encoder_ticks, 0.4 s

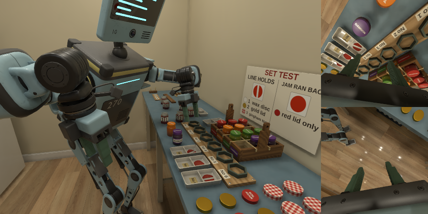R joints 140 83 -93 114 -72 97 130, 406 -407 224, 2 19 -98, 99 -10 0, 55. L joints 107 37 -73 124 73 -98 -113, 456 119 145, 25 -7 -97, 27 96 1, 68. Torso joints 376. Base. Camera 706 -630 460, -47 82 -32, 87 49 -1
3635,2996,985,3348,1229,3154,3523,55,3267,2466,1220,3455,2879,930,758,68,376,0,0,2048

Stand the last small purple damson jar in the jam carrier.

3636,2996,985,3349,1229,3154,3524,55,3240,2407,1186,3550,2848,910,863,68,376,0,0,2048
